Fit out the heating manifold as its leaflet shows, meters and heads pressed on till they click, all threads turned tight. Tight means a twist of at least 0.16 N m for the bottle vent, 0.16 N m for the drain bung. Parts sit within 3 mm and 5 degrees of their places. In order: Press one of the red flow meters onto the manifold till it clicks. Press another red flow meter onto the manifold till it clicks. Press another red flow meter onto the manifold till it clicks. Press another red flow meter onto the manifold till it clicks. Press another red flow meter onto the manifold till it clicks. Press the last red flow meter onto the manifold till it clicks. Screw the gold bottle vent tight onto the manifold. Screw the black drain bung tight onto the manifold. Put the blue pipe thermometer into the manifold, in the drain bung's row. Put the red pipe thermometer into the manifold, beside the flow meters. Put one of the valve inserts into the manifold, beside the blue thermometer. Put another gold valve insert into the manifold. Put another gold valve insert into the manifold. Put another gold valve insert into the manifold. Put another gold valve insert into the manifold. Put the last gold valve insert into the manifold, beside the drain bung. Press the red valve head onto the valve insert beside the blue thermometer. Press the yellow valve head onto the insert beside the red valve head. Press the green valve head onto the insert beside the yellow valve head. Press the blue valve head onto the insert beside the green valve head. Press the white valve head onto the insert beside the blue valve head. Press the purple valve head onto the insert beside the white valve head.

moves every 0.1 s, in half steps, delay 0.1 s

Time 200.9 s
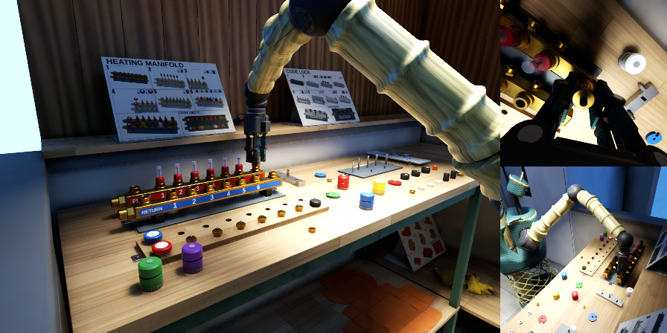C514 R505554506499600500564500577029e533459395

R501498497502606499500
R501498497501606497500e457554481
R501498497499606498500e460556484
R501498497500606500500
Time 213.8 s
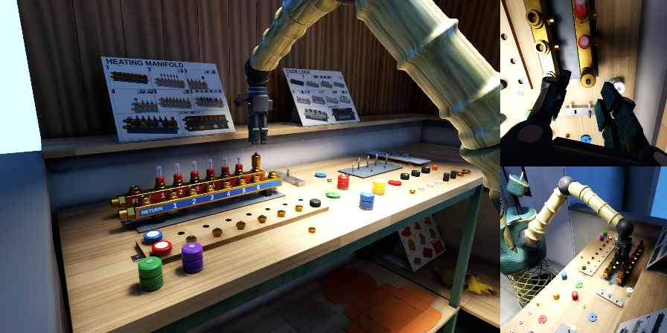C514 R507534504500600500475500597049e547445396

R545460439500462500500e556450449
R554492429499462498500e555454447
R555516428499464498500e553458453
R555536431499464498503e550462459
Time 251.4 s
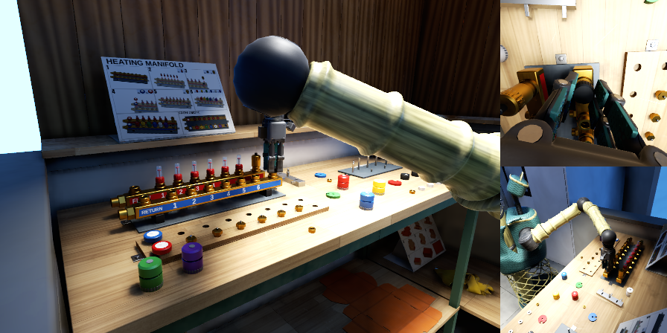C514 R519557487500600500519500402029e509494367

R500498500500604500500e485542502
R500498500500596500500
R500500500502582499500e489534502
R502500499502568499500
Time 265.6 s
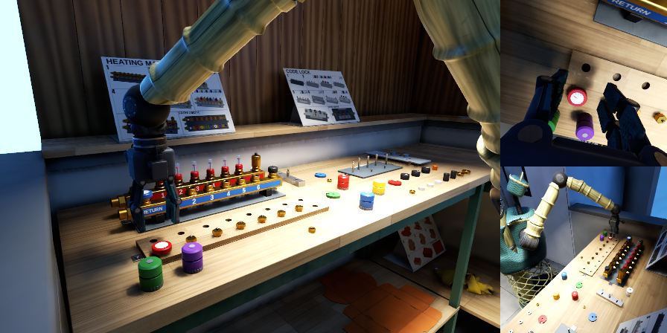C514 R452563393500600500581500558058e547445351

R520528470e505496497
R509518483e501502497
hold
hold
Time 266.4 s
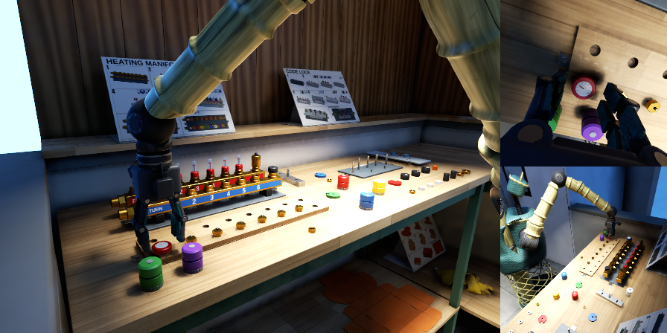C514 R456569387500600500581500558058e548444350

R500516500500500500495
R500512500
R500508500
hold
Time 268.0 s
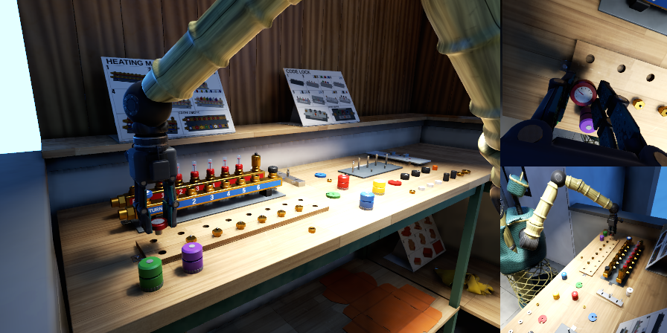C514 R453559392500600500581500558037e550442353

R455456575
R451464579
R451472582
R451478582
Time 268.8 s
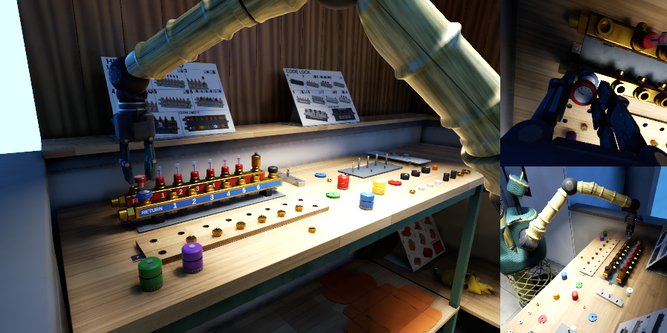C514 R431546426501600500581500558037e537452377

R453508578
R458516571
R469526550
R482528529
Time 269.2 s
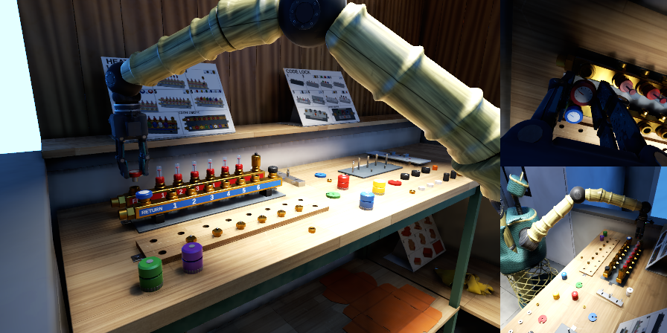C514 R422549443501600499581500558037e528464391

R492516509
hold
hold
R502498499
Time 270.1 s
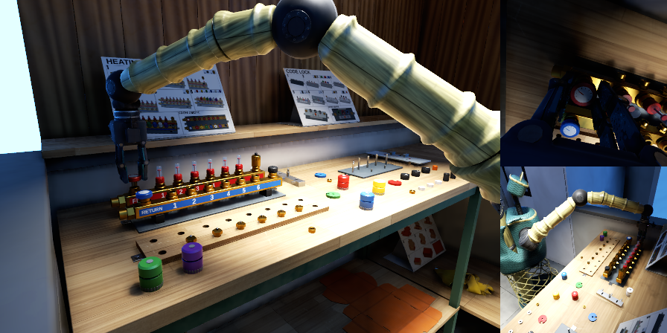C514 R420552445500600500581500558037e526469394

R500516500
R500518500
R502518499
R502514499
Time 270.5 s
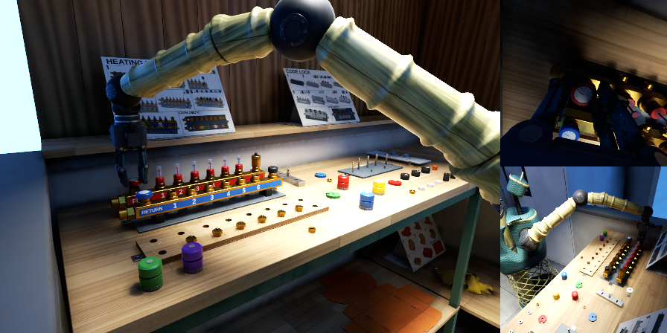C514 R420556445500600500581500558037e525470394

hold
R501498497
hold
hold
hold
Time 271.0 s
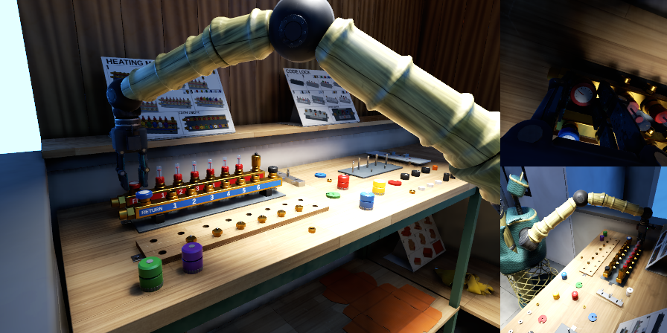C514 R420557445500600500581500558037e524470394

hold
hold
R502496499
hold
hold
hold
R501498497500500500521
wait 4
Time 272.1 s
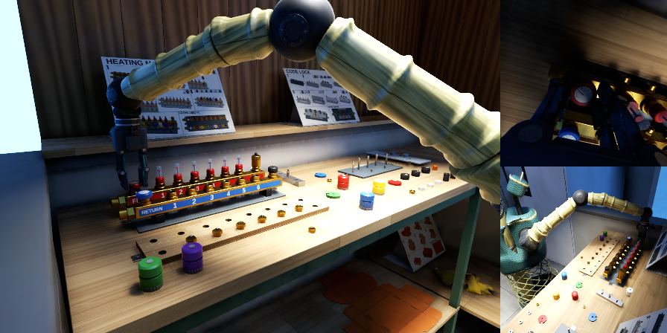C514 R420557445500600500581500558037e524470393

hold
hold
hold
R506490494500496500500
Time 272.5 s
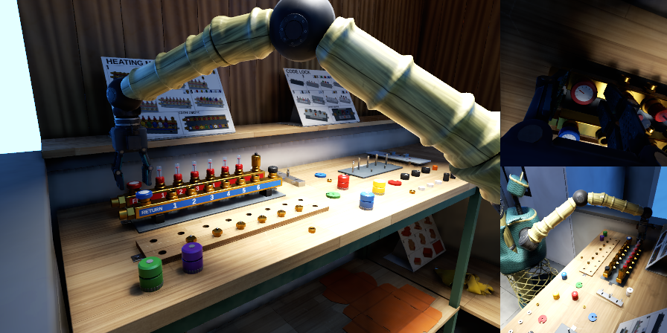C514 R420557445500600500581500558058e524470393

R516474484500486500500
R528466472500474500500
R538470462500468500500
R542480457500464500500
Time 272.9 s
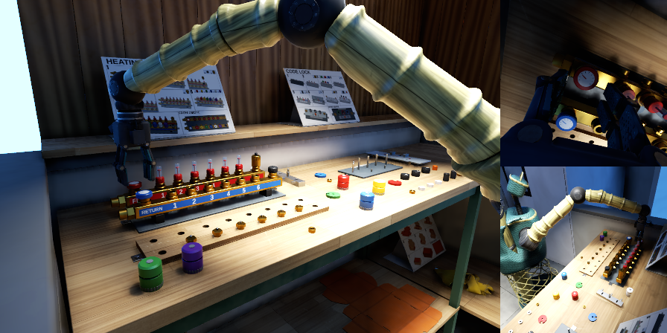C514 R424552441500600500573500569058e528465392

R541488455500462500500
R544492456499462498500
R544494456501464497500
R543496454500464500494
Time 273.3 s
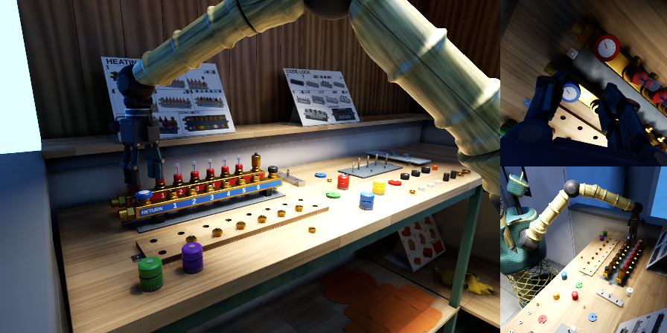C514 R435550431500600500548500588058e539451387

R545498453500462500500
R546500455499462498490
R544502456499462498500
R543506454499464498496
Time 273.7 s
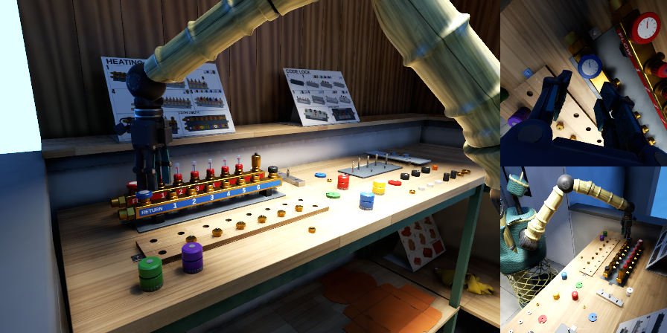C514 R443550422500600500524500597048e546445386

R544506456500464500500
R544508456500462500500
R544512456499462498500
R542514457499464498500
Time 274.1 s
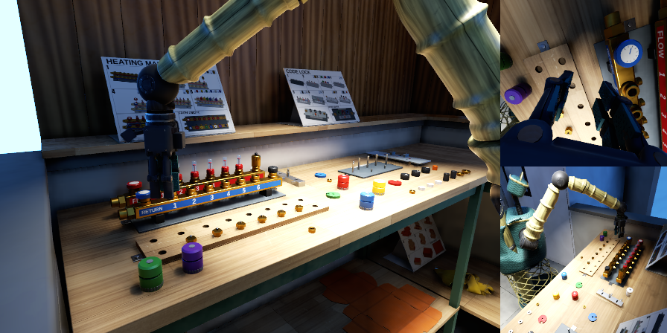C514 R453552413499600500496500600043e554438386

R541516455500464500500
R540520458500462500500e524484502
R540524461499462498500
R538530462499464498500
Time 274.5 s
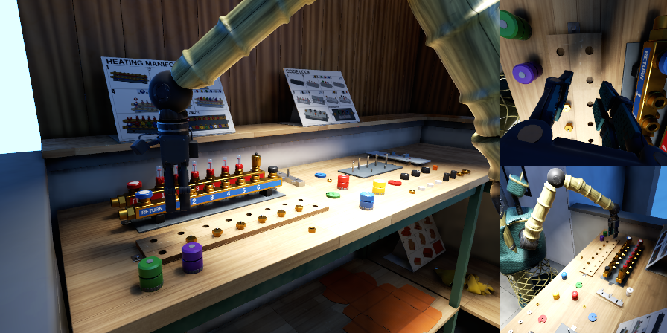C514 R462556404500600501468499595043e561434387

R534536464500464500500
R529540470500468500500
R518542480499476498500
R508534491497486499500
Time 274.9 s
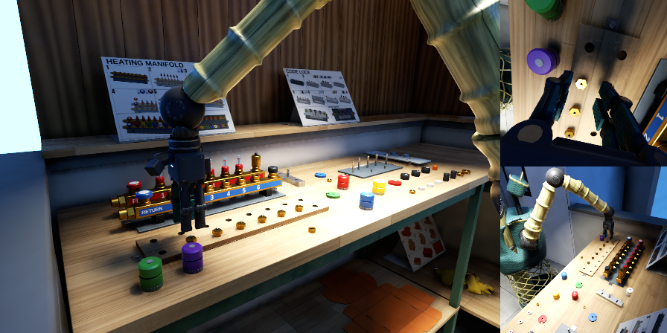C514 R469564397500600501446499584043e563433389

R503516498498494501500
R502502499
hold
hold
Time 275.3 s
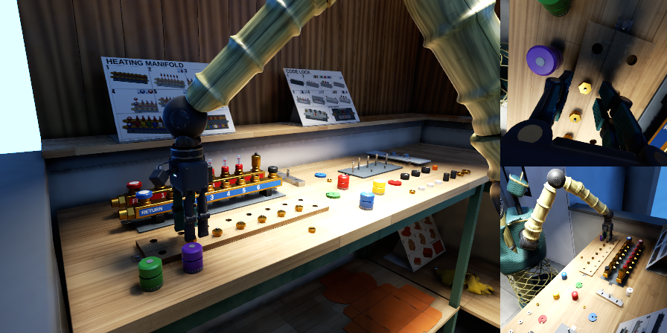C514 R469568396500600500442500581043e562434391

hold
hold
R500500500
hold
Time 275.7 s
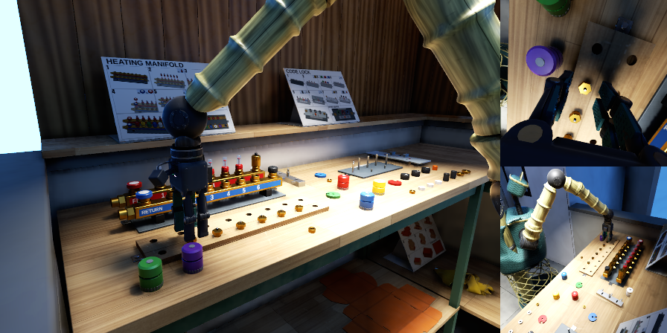C514 R469568396500600500442500581043e562434391

hold
hold
hold
R499508503
R500516504
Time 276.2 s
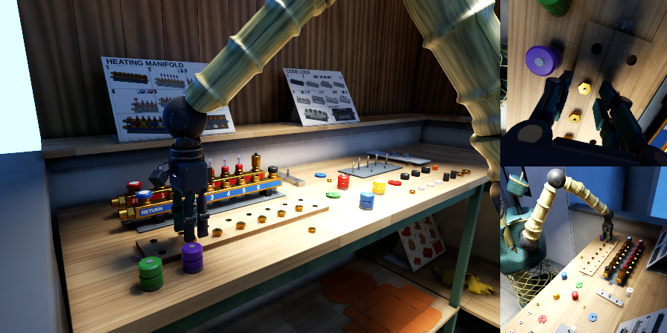C514 R469568396500600500442500581043e562434391

R499518503
R500516500500500500493
R500512500
R500508500
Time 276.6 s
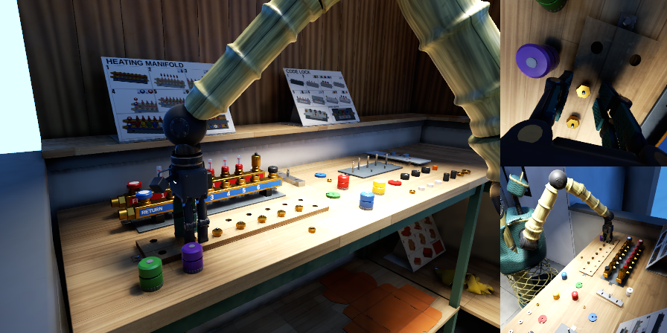C514 R469572397500600500442500581038e560435392

hold
hold
R502498499500500500464
hold
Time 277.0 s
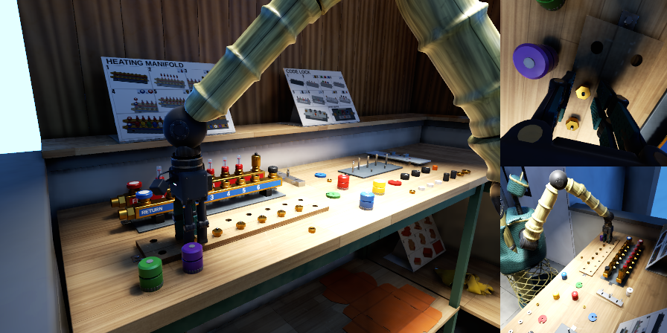C514 R469573397500600500442500581033e559436392

R500500500
hold
R500496500
R500480500
R498462504
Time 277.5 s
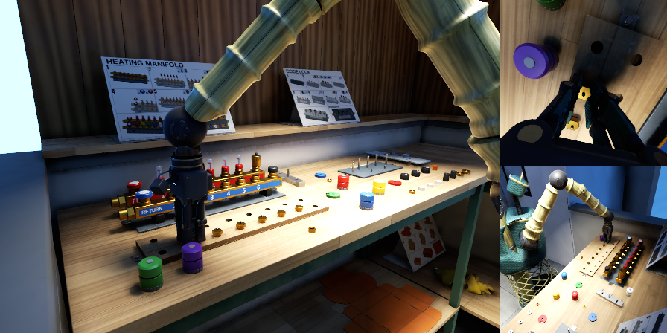C514 R469572397500600500442500581017e559436392

R485452530
R470452559
R460458579
R456460583
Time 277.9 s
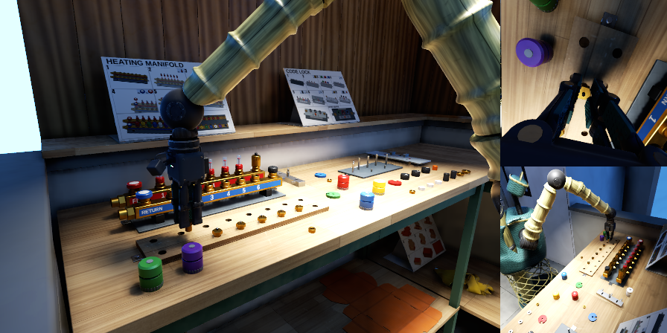C514 R466563403500600500442500581017e562434396

R458458582
R458460582
R458466582
R460474579
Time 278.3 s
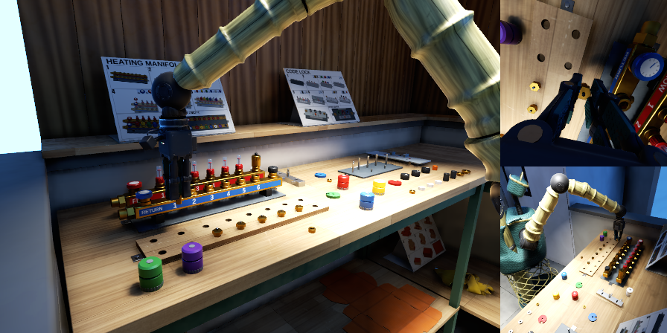C514 R456554422500600499442501581017e560439406

R469488562
R479500543
R490504519
R498500504
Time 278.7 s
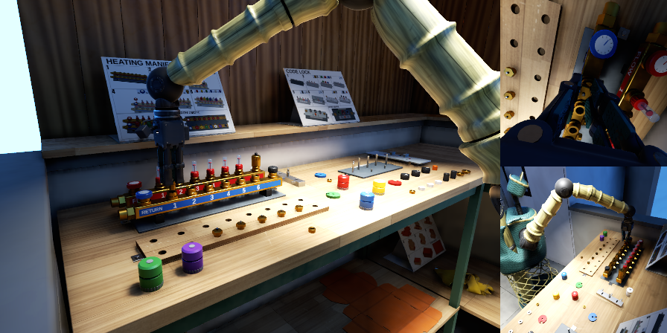C514 R449551436500600499442501581017e556444412

R501498497
hold
hold
hold
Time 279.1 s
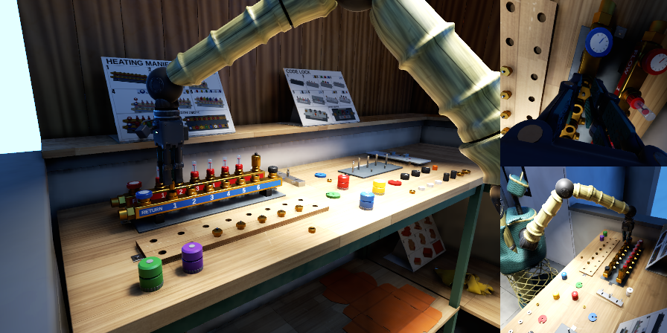C514 R449551436500600500442500581017e556444413

hold
R501498497
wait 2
R500504500
R498508501
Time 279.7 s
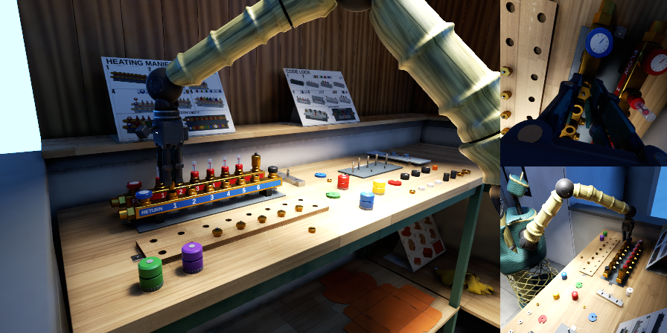C514 R449551436500600500442500581017e556444412

R498510501
R500512500
R502516499
R502518499
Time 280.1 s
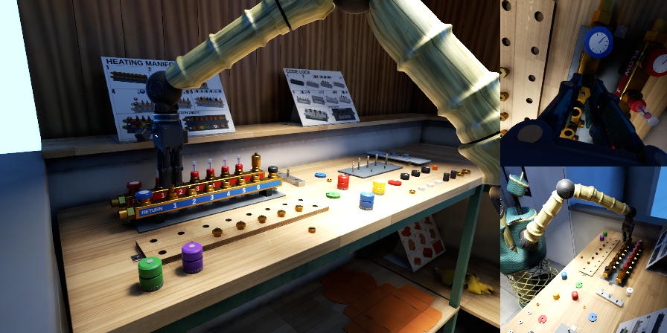C514 R448554436500600500442500581017e555445413

R499516498
R499512498
hold
R502500499
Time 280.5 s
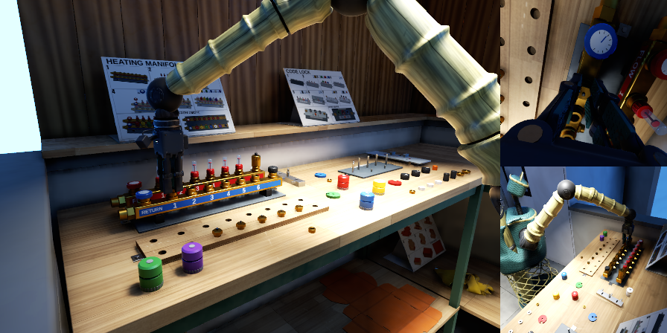C514 R448557436500600500442500581017e553446413

hold
hold
R502500499500500500525
hold
R499500498
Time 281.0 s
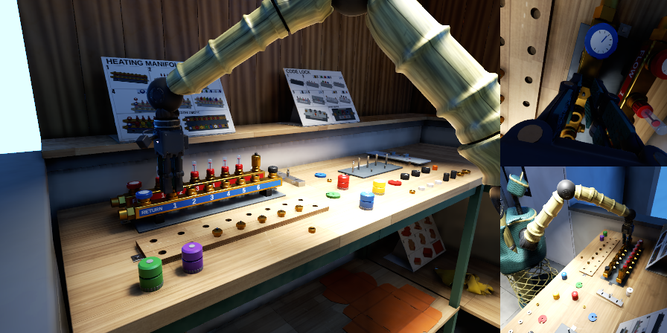C514 R449557436500600500442500581021e554446413

hold
R502484496
R506458494
R523446480
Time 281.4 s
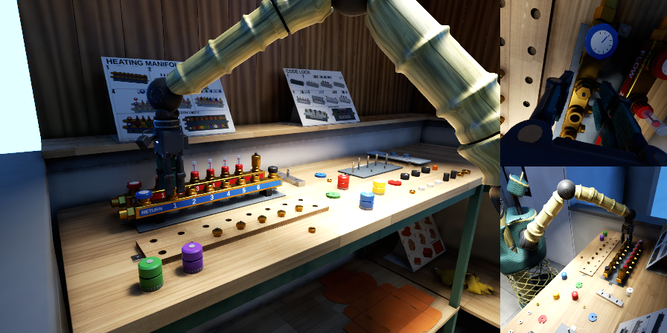C514 R448557436500600500442500581042e554446413

R550458455
R569486436
R574516429
R574538432
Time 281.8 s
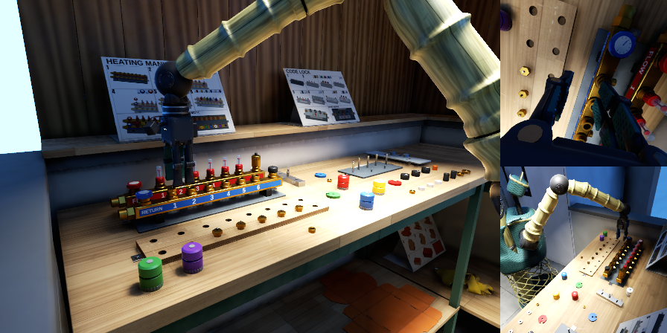C514 R458549428499600500442500581042e564437408

R571548435
R569550436
R566550438e516482463
R554548450e505488469
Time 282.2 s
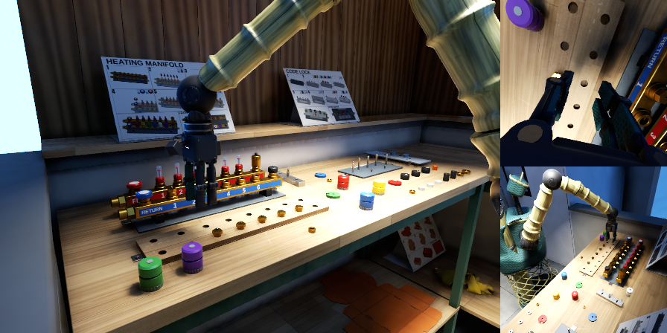C514 R476560412499600500442500581042e572430399

R536544467e495498484
R519532484e493502495
R506514494e496504500
R501502497e499502503
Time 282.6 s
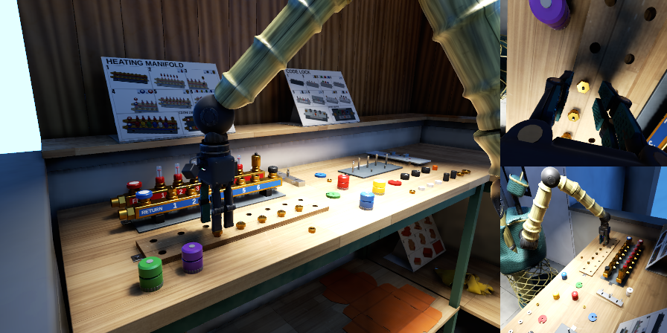C514 R482568406500600500442500581042e571430397

R502498499e499500503
hold
hold
R500508500
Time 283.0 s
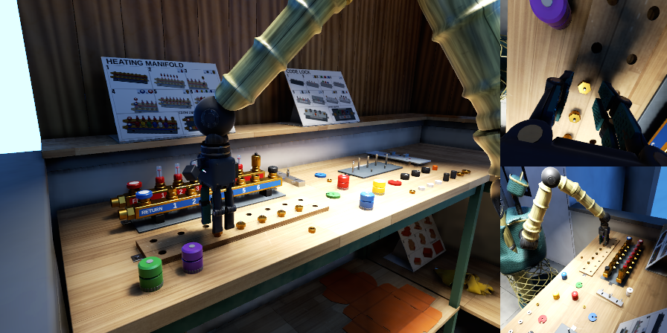C514 R482568406500600500442500581042e571430397

R498514501
R498518501
R500516500502500499494
R502512499
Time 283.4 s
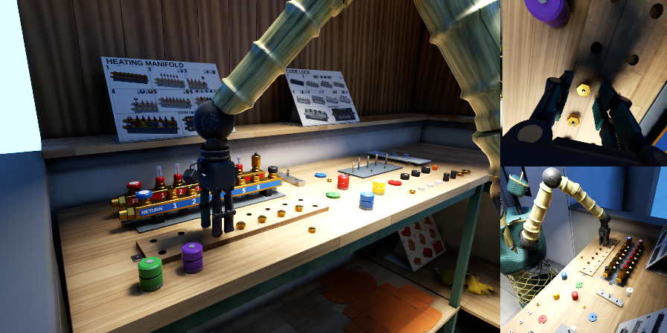C514 R482571406500600500442500581042e569431398

R499506498
R500502500
R500500500
R500500500500500500464
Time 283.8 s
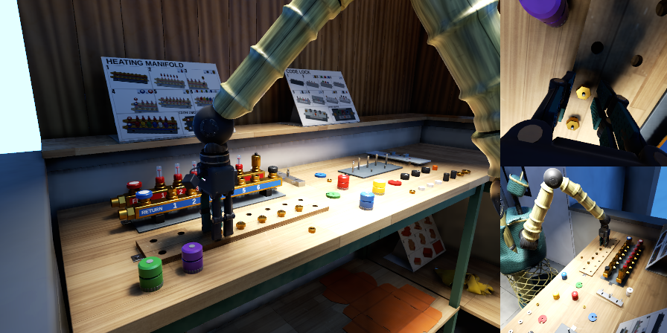C514 R482573406500600500442500581036e568431397

hold
hold
hold
R501496497
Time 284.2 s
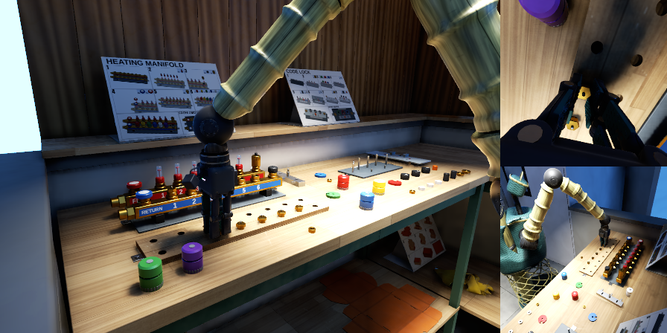C514 R482573406500600500442500581017e568431397

R501480497
R498462504
R483452531
R467454559
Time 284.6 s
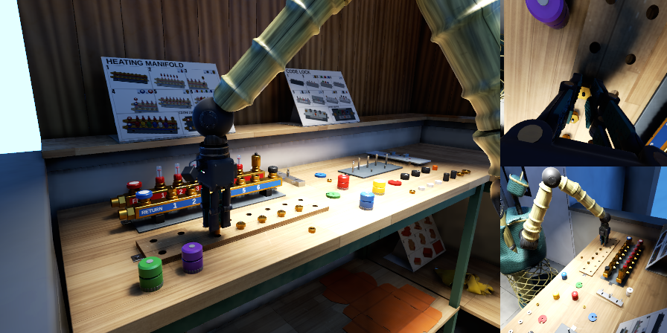C514 R482567407500600500442500581017e570430397

R455458577
R452458581
R454458580
R452460581501500502500
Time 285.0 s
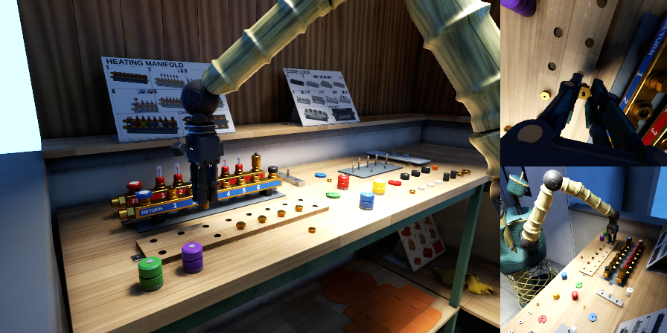C514 R472558424501600500442501581017e570432405

R451466579
R455474575
R467490559
R478500541
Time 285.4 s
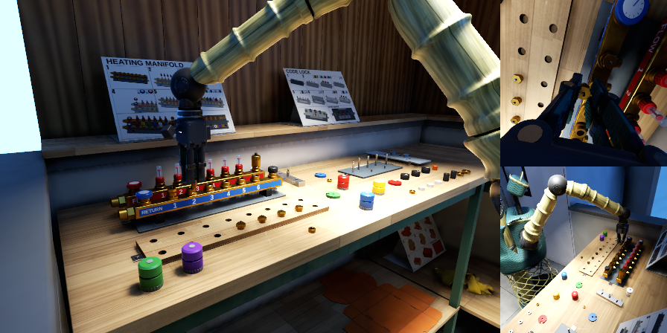C514 R462551440500600500442501581017e566438414

R489504520
hold
hold
hold
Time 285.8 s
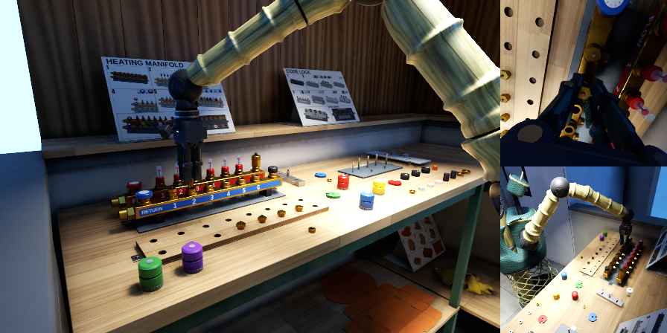C514 R460552444500600500442500581017e563440417

hold
hold
R500502500
R500504500
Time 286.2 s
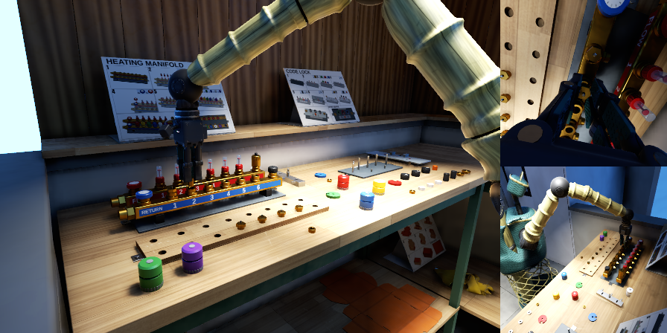C514 R460552444500600500442500581017e564440417

R500510500
R502512499
R502516499
R499518498
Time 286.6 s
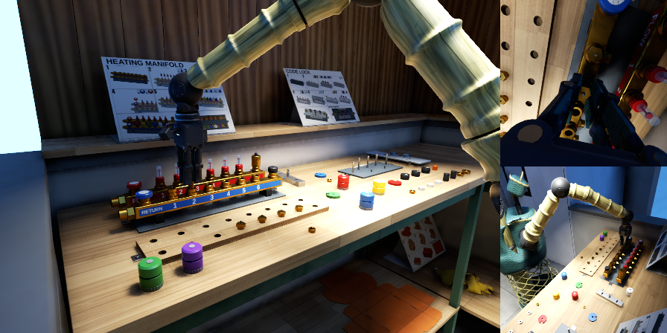C514 R460554444500600500442500581017e563441417

R499516498
R500512500
hold
R502500499
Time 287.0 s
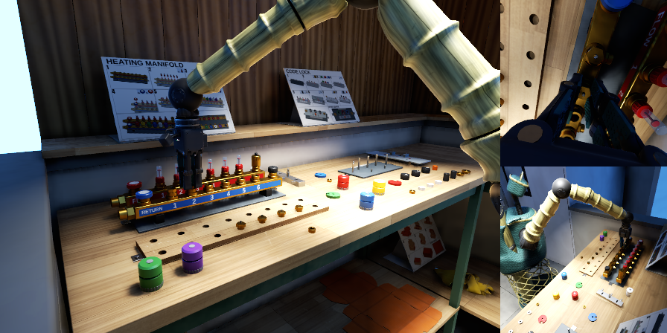C514 R460557444500600500442500581017e561442417

hold
hold
R502500499500500500525
hold
hold
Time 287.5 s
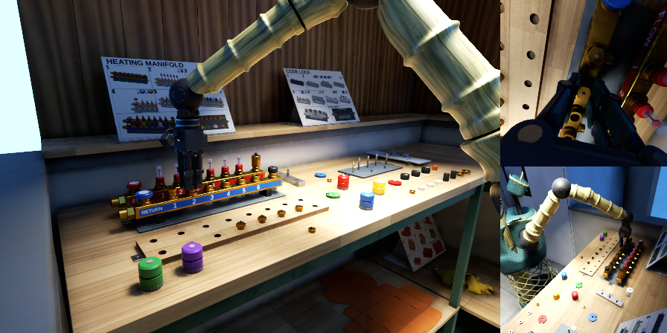C514 R460557444500600500442500581031e562442417

R499498498
R501484497
R506458494
R525446479
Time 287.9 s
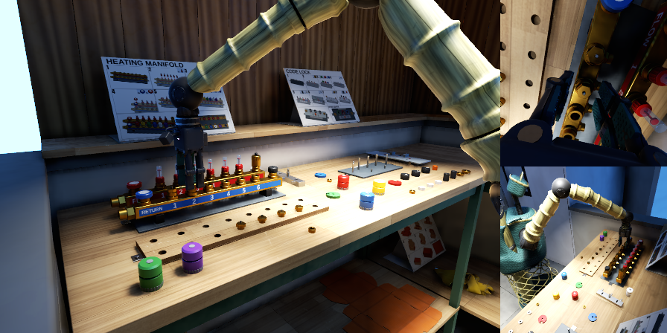C514 R460554444500600500442500581042e563440417

R553458455
R573486439
R577516434
R577538437
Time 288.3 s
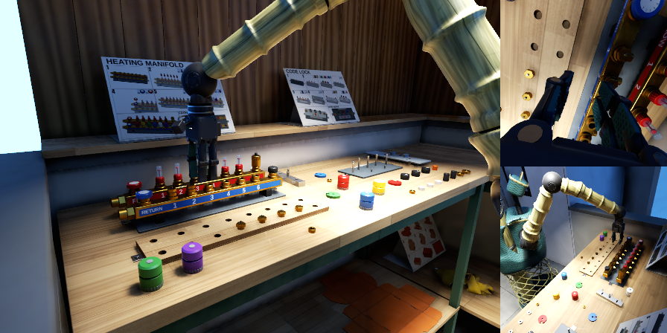C514 R472549435499600500442499581042e573433412

R577548437
R575550438
R570550441
R556548453
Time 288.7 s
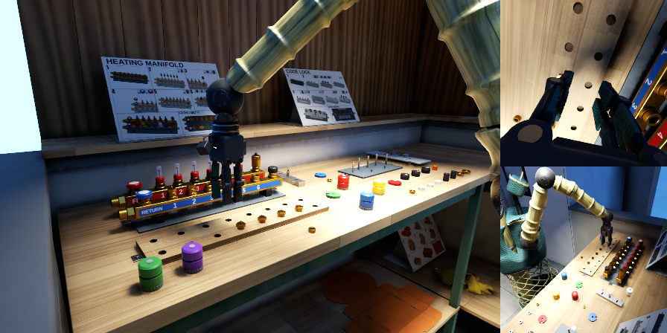C514 R488560422499600501442499581042e580427406

R537546469
R520534483
hold
R503502498
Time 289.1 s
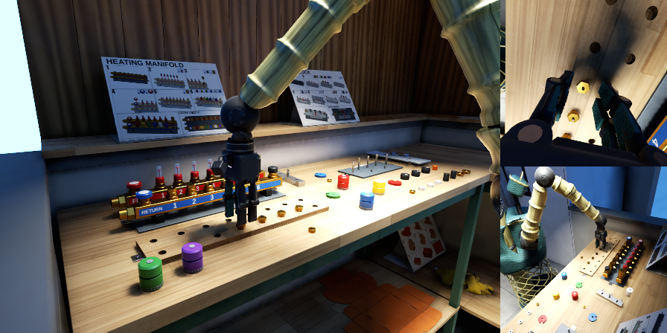C514 R496568416500600500442500581042e581426403

hold
hold
R497506499
R497514499
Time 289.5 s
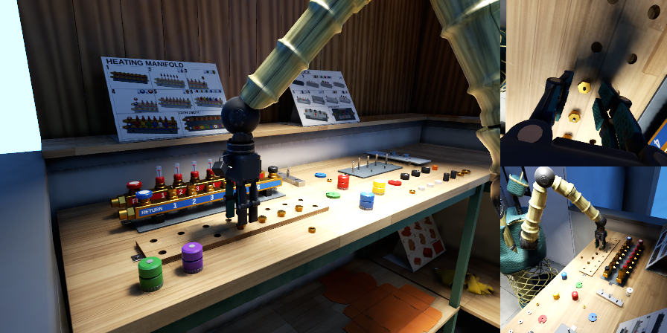C514 R496568416500600500442500581042e581426403

R499518498
R500514500500500500494
R500510500
R500506500
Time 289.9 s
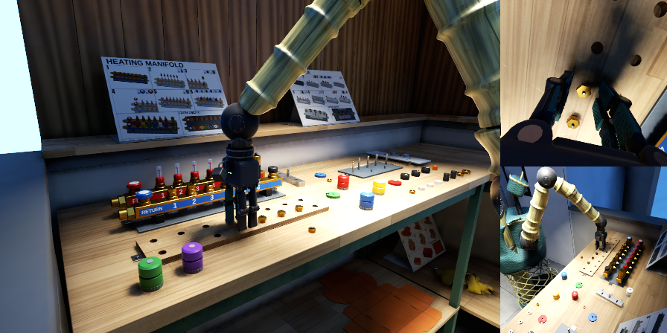C514 R495572416500600500442500581039e578428404

R501504497
hold
hold
R500500500500500500464
